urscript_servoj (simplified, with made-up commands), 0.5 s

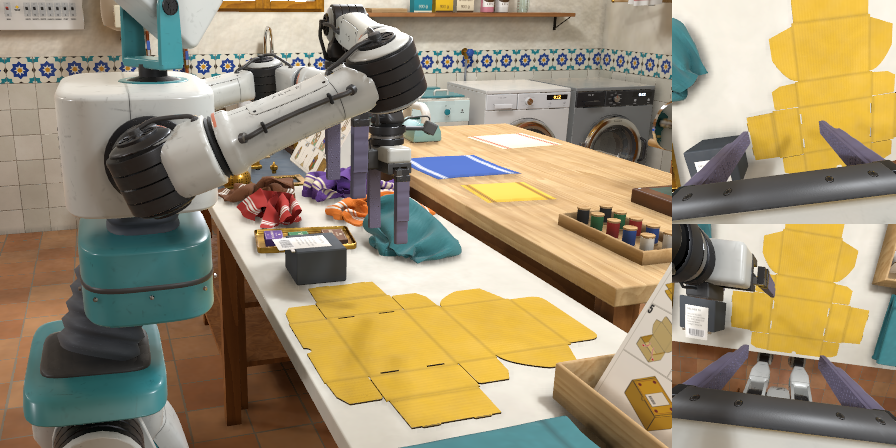R joints 112 9 -84 92 -68 98 -94, 377 22 281, 0 0 -100, 0 -100 0, 128. L joints 100 33 -97 90 -80 85 -124, 502 141 150, 0 -7 -100, 1 -100 7, 128. Torso joints 350. Base. Camera 0 -1149 578, 28 91 -29, 96 -29 1
right: servoj([1.9496, 0.1638, -1.4684, 1.6124, -1.1885, 1.7113, -1.6468])
right: rq_move(0)
left: servoj([1.7372, 0.5798, -1.7012, 1.5640, -1.3929, 1.4775, -2.1594])
left: rq_move(0)
set_torso([0.350])
set_base([0.000, 0.000, 0.0000])

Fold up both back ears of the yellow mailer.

right: servoj([1.8305, 0.4482, -1.5338, 1.7290, -1.3072, 1.6475, -1.8422])
right: rq_move(156)
left: servoj([1.6595, 0.5445, -1.7271, 1.4796, -1.4419, 1.4145, -2.2099])
left: rq_move(151)
set_torso([0.352])
set_base([0.000, 0.000, -0.0001])
